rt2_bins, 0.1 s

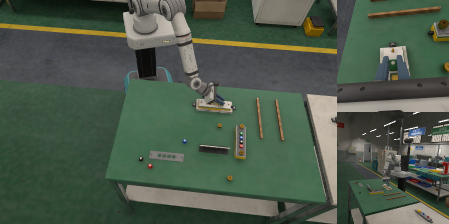R 671 335 62, 24 74 -63, 95 -31 0, 15. Base. Camera 1420 -135 1206, -54 12 -83, 20 98 0

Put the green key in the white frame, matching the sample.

0 128 128 128 130 128 128 227 128 128 128
